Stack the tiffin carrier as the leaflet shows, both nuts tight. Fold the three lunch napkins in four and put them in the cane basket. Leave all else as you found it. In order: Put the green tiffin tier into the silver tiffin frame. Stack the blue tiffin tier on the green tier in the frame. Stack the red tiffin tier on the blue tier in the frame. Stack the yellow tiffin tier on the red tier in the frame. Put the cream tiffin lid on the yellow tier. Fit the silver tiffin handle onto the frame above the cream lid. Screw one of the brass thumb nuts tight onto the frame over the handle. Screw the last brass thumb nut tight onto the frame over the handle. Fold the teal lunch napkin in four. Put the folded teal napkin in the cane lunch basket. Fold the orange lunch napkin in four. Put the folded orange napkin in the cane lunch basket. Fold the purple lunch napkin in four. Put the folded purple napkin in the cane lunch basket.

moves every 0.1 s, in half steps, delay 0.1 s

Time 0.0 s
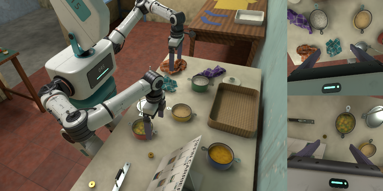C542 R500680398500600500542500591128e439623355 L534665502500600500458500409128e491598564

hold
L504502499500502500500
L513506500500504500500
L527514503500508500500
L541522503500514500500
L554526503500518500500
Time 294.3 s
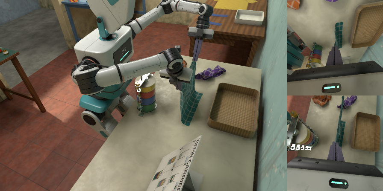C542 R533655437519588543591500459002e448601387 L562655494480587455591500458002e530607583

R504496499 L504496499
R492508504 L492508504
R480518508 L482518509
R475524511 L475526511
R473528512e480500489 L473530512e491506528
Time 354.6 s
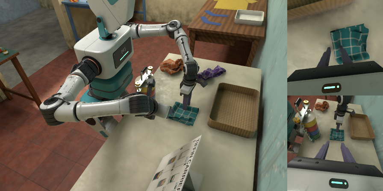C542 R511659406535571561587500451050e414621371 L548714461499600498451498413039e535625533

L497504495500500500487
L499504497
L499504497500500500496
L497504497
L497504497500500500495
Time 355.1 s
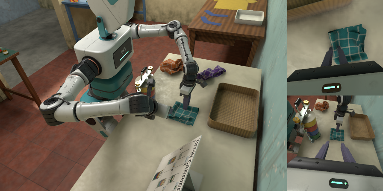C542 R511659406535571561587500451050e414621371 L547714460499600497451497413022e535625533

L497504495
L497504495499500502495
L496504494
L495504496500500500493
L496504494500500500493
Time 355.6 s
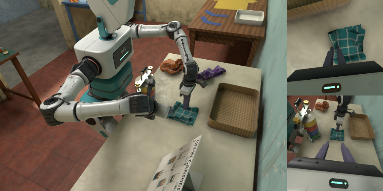C542 R512659406535571561587500451050e414621371 L547714459499600497451497413012e534626532

L496504494500500500494
L496504494500500500494
L495502496500500500494
hold
hold
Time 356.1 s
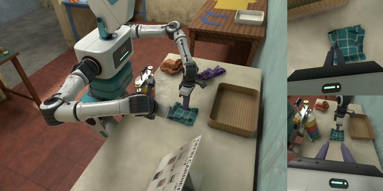C542 R512659406535571561587500451050e414621371 L546714458499600497451497413012e534626531

hold
L499496497499498502500
L499486497499494502500
L499472497498488499500
L497462495497484501500
L498458493497484501500
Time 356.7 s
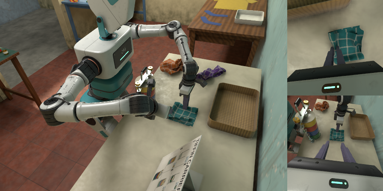C542 R512659406535571561587500451050e414621371 L545709457499600496457496410011e534623532

L498456493497482501500e494472504
L498454493496482501500e494468504
L501456492496484501500
L501456492497484501500
L503454492497482501500
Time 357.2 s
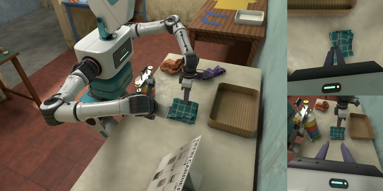C542 R512659406535571561587500451050e414622371 L545697455499600492472492404011e533616533

L503454492496482501500
L504452493496482501500
L506452494497482501500
L509452492497482501500
L509454492496484501500e491476501
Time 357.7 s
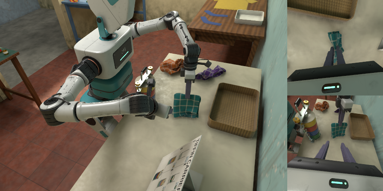C542 R512659406535571561587500451050e414622371 L547683453500599488491488401011e531611534

L510456495496486501500e491476501
L509464497497488501500
L507476498500492500500
L504488499500496500500
hold
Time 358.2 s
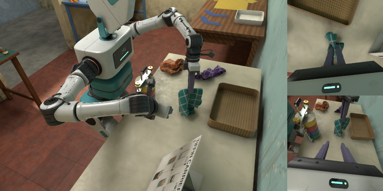C542 R512659406535571561587500451050e414622371 L549674452501599486501486401011e529607534

hold
hold
hold
hold
hold
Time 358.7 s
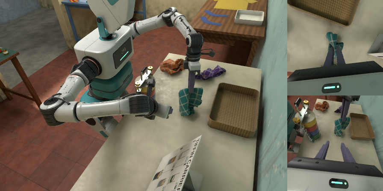C542 R512659406535571561587500451050e414622371 L549674452501599486501486401011e529607534

hold
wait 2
R503500503502500501500 L500498500500496500500
R508502509 L499496502500492500500
R513502517503500499500 L501494503502486501500
R518502523503500497503 L504490506501482503500
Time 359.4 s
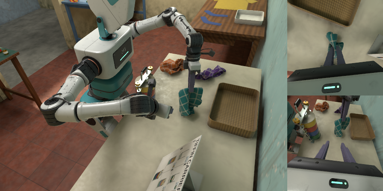C542 R513660407535570562587500451050e415621371 L549674452501599487505487401011e529606534

R521502526503500497500 L504488506501478503500
R523502531505500497505 L504486508502474501500
R525504532505500497500 L504488508504472501500
R525504532505500497507 L505488510503472503500
R525504532505500497500 L507490511501472503500
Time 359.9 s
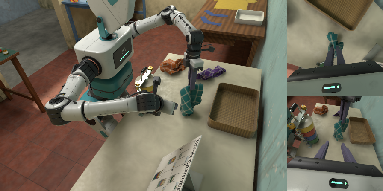C542 R519660415536567565587500451057e420621372 L550670454502599489529489405011e528604534

R527504532505500497500 L507488511502472501500e493484502
R527504532506500496500 L504490512504472501500e492484499
R525504532506500496503 L507490511504472501500e494490500
R525502532505500497500 L508492513501472503500e497492503
R525502532505500497500 L506492515501472503500
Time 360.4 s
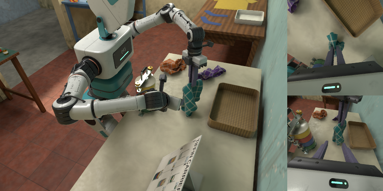C542 R526661424538562568587500452060e427621372 L552668457503600492554492416010e527601535

R525504532505500497500 L506492515504472501500
R525504532505500497503 L508492513504472501500
R525504532506502496500e522496505 L508494513501472503500
R525504532506502496500 L509494518501472503500
R525504532503500497500 L509494518504474501500
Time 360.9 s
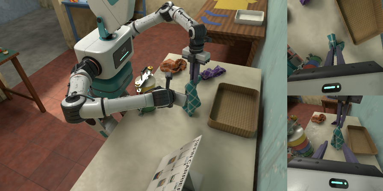C542 R533663433540558571587500451063e433621374 L554666462503600495575495434010e526599536

R527502532505500497504 L509496516504472501500
R525504532505500497500 L509498518503472503500
R525504532506500496500 L510496520501472503500
R525504532 L510496520502472501500
R525502532505500497500 L509498518504474501500e496492505
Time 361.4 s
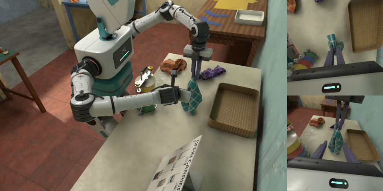C542 R540664442541554574588500452067e441622376 L557664467502600498590497456010e526598538

R523502527505500497500 L509500516503478503500e495492503
R518504521503500497503 L508500513501480503500e498496506
R513502517 L504498512502484501500
R509500511503502499500 L504498508502490501500
L501500503
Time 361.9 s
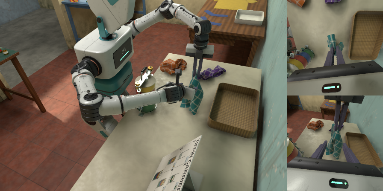C542 R546664449542551575588500452070e446623377 L559664471500600500597500474010e526597538

hold
hold
hold
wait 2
R499502502503498499500 L501490503499500497500
R499506502503498497496 L501476503
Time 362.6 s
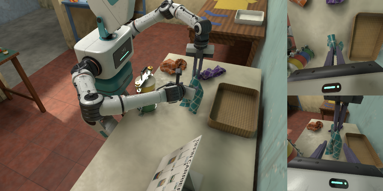C542 R546664449542550576587500451070e445624377 L559664471500600500597500475010e526597539

R499510502505500497500 L503462505497500495500
R497510501509500497494 L504452508498500493500
R497512503510498495500 L505446510499500491500
R499514504511498493497 L505446510499500491500
R499512504511498493500 L507448511499500491500
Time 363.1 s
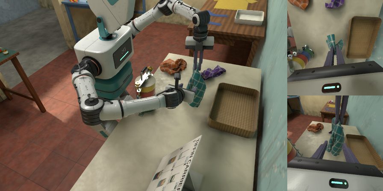C542 R545667450543543580588500452061e444631376 L560652473507600498597493475010e523591542

R499512502510498495500 L508448513498500493500e482474511
R499512502510498495500 L508450513498500493500e484476511
R497514501510498495495 L508450513499500491500e485480512
R497514501510498495500 L510452514499500491500
R497514503511498493500 L510452514499500491500
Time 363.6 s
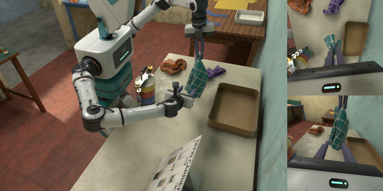C542 R545671450543531585589500454056e444639375 L562636477516599496596484476010e519585545

R499512504511498493500 L512454515499500491500
R499512502510500495495 L511456516497500491500
R499512504510500495500 L511458516496500492500
R499512504510498495500 L511462516498500493500
R499510502508498496500 L511470512500500494500
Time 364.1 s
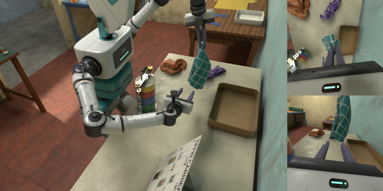C542 R544674451544521587589500455051e443647376 L565625481523597494594476476010e516582549

R499506502505500497500 L508482507
L503490503
hold
hold
hold
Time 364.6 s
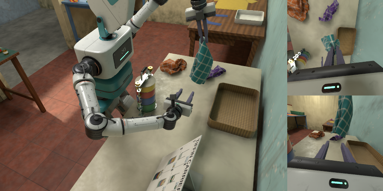C542 R544675452544518588590500456051e443649376 L567621482525597494594474476010e515581548

hold
L500500500498500499500
hold
hold
hold
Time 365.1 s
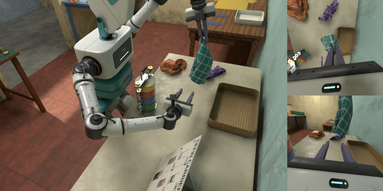C542 R544675452544518588590500456051e443649376 L566622482526596493593474476010e515581549

hold
hold
hold
L499502502
L492508506e495494509
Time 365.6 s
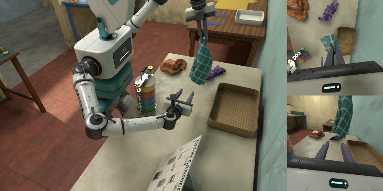C542 R544675451544518588590500456051e443649376 L566622482525596493594474476010e516581549

L484514509502502501500e494492519
L473524516501502503500
L465536524501502504500
R500502500 L459544528501502504500
L456548530502502507500
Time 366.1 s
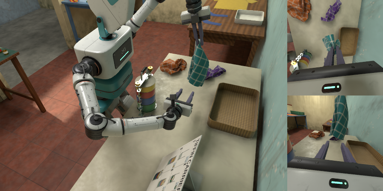C542 R544675451544518588590500456051e443649376 L560628487524597494594475475010e515580560

L460550527502504507500
L465552524503504505500e501506536
L470552522503502505500e501506528
L475550517502502507500e507510523
L483550513502502507500e511512516
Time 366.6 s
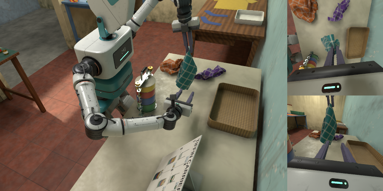C542 R544676451544518588590500456051e443649376 L550643493519598495594480472010e516582569

L490550511502502507500e513514513
L496550507503504505500e513516506
L503550505503504505500
L508548501501502504500
L515548499501502504500
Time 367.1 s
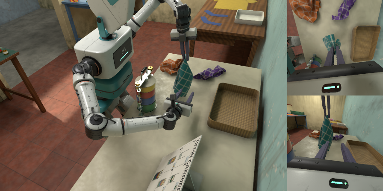C542 R544676451544518588590500456051e443649376 L548657496514599496594486469010e520587571

L521548494503504505500
L526550492503504505500
L531550489501502504500
L534550488501502504500e521524475
L539552485501504504500e521526469
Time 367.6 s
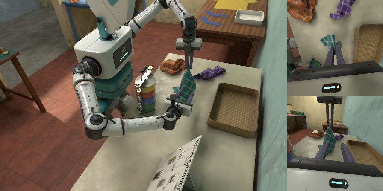C542 R544676451544518588590500455051e443649376 L555671494509600498594491467010e527594565

L542552482501504504500
L544554483501502504500
L546554482501502503500
L547554480501502503500
L544554481501502504500
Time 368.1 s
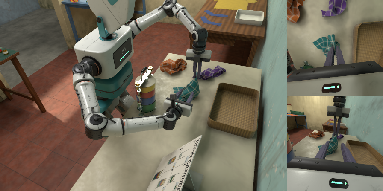C542 R544676451544518588590500455051e443649376 L567686489504600499593496464010e533605555

L537550483501502504500
L530544485501502503500
L523532489
L515518494500502500515
L505508497
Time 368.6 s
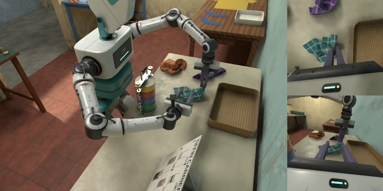C542 R544676451544518588590500455051e443649376 L576697485500600500593500462010e536615547

hold
hold
hold
hold
L500500500500500500520
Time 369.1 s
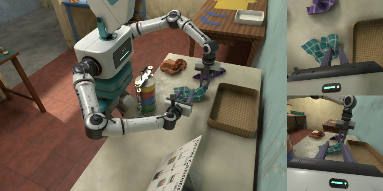C542 R544676451544518588590500456051e443649376 L576698485500600500592500462025e536615547

hold
hold
hold
L500498500
L500494500
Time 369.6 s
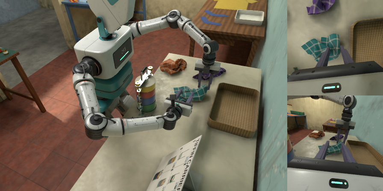C542 R544676451544518588590500456051e443649376 L576698485500600500592500462045e536615547

L500492500
L500494500e497492497
hold
hold
hold
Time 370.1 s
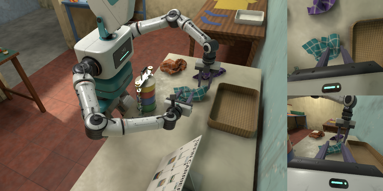C542 R544676451544518588590500456051e443649376 L576697485500600500592500462045e535614546

L499488502
L497474503
L490462505
L480454508
L470454513500502500500
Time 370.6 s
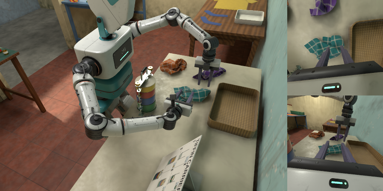C542 R544676451544518588590500456051e443649376 L575690486500600500592500462045e534610549

L464460520500502500497
L456470523e488464536
L452478524
L448486525
L446492528501502503500
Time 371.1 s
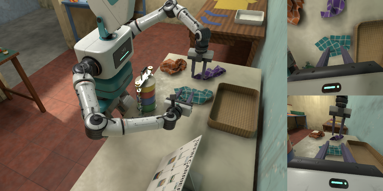C542 R544676451544518588590500456051e443649376 L563681491501600500592499461042e531601560

L444500530
L444506528500502500500e487484538
L447514527500502500500e487486534
L447520527
L452526524
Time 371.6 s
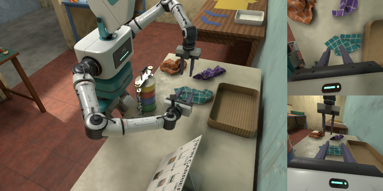C542 R544676451544518588590500456051e443649376 L548683499501600500591499459042e528597571

L460528518499502502497
L472526514
L482520509
L491510503
L497502501
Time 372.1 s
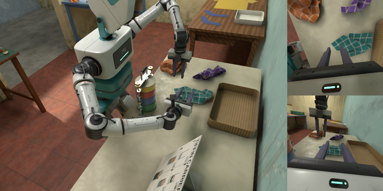C542 R544676451544518588590500456051e443649376 L539689503500600500591500458039e528598574

hold
hold
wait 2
L500506500500502500500
L500514500500504500500
L497528501501510498500
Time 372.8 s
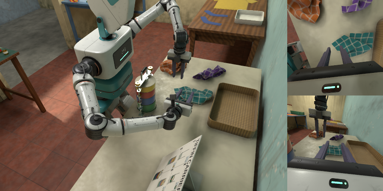C542 R544676451544518588590500456051e443649376 L539691503500600500590500457039e528599574

L494538500501516498500
L494548500500518500500e511514493
L494552500498518499500e511516491
L493554502498520499500
L493552502501520498500
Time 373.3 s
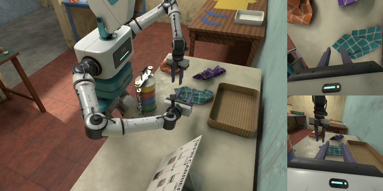C542 R544676451544518588590500456051e443649376 L537704503501600499582499442039e532604572

L496544501501514498500e514530496
L496534501500510500500e513536504
L497526501
L500518500498502499500
L501512498
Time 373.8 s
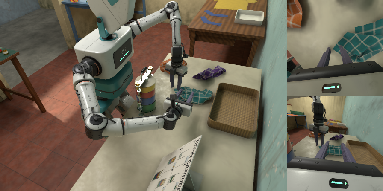C542 R544676451544518588590500456051e443649376 L537713504502600499576498435039e534611571

L498510499500500500500
L500508500
hold
hold
L500504500500500500495
L502504501
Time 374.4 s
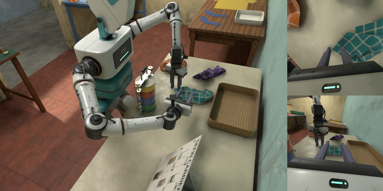C542 R544676451544518588590500456051e443649376 L537714503502600499576498435039e535611571

L503504499500500500491
L505504497
L505504497500500500495
hold
L503504499500500500496
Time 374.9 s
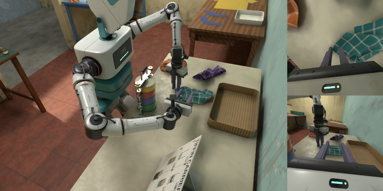C542 R544676451544518588590500456051e443649376 L538714503503600498576497435021e535612571

L505504497
L505504497500500500496
L505504497
L503504497501500498497
L505504497
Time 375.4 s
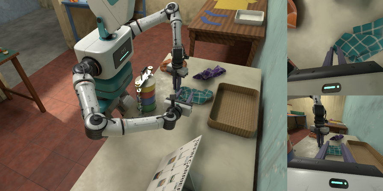C542 R544676451544518588590500456051e443649376 L538714502503600498576496435013e535612570

L505504497500500500493
L506504496500500500493
L503504497500500500495
L503504497
L503504497
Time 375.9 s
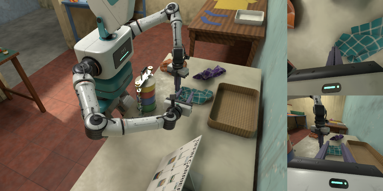C542 R544676451544518588590500456051e443649376 L539714501504600497576496435002e535612569

L503504499
hold
hold
L502498501
L502488501499498497500
L505472497497496495500
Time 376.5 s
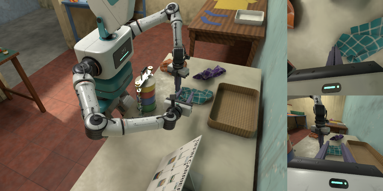C542 R544676451544518588590500456051e443649376 L540712501505600497577494436002e535612570

L505458497497496495500
L508448496497496495500
L510440495496496494500
L513436494494494494500e482466515
L513436492494494492500
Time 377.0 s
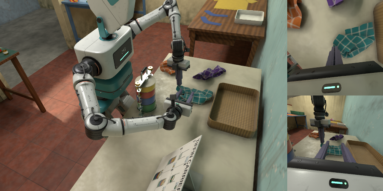C542 R544676451544518588590500456051e443649376 L542698500510599493579488439002e531604574

L515434492496494492500
L518434491496494492500
L518432489496494492500
L520432490496494492500
L521432488494496492500
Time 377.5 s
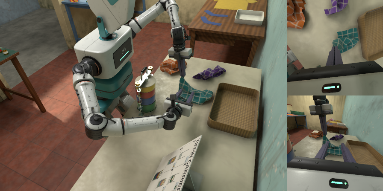C542 R544676451544518588590500456051e443649376 L547679497518598490581479445002e527598577

L521430488494496492500e482474503
L523428489496494492500e482472498
L523428487496494492500e484476497
L523428487494494492500e485478495
L523426487494494492500e485478495
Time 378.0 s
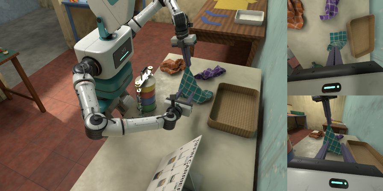C542 R544676451544518588590500456051e443649376 L554659494526596486581471450002e522591577

L523424487494494492500e484478491
L524422485496494492500e485478487
L524420485496496492500e487478483
L524420485494496492500e485478482
L524420485494494492500e484478480
